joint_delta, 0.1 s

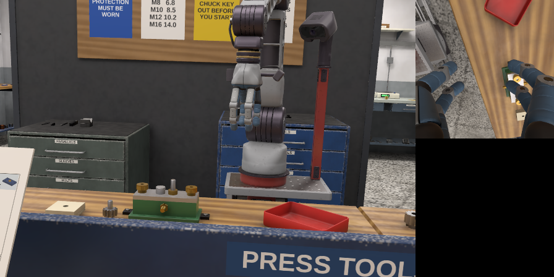R joints 11 -2 117 0 65 1, 677 -74 225, 0 0 -100, 98 -21 0, 77, tips 18 -50 147, 18 43 147, -18 43 147, -18 -43 147. Torso joints 356. Camera 1750 -81 363, -98 -8 -17, -9 100 3

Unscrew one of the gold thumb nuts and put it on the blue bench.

R522526481500492758483t500508500i500489500m500489500r500511500
